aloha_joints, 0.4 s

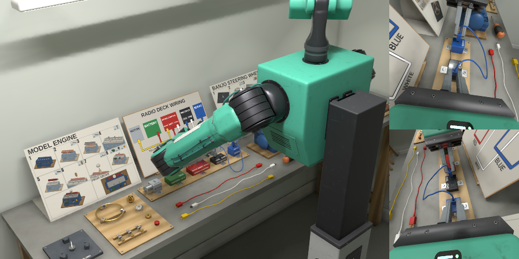R joints 50 41 -79 71 -58 51 -90, 611 -178 74, 0 76 -65, 100 0 0, 12. L joints 47 20 -75 68 -81 44 -67, 608 -39 61, 1 -75 -66, -100 -2 0, 12. Torso joints 860. Base. Camera -846 1154 1202, 70 -53 -48, -61 -79 -3
[0.816, 0.351, -1.302, 1.190, -1.422, 0.761, -1.167, 0.11, 0.872, 0.715, -1.372, 1.236, -1.008, 0.888, -1.570, 0.11, 0.860, 0.000, 0.000, 0.000]

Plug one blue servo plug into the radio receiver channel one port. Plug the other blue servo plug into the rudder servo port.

[0.808, 0.337, -1.297, 1.160, -1.413, 0.762, -1.193, 0.00, 0.865, 0.701, -1.371, 1.211, -1.007, 0.889, -1.586, 0.00, 0.860, 0.000, 0.000, 0.000]
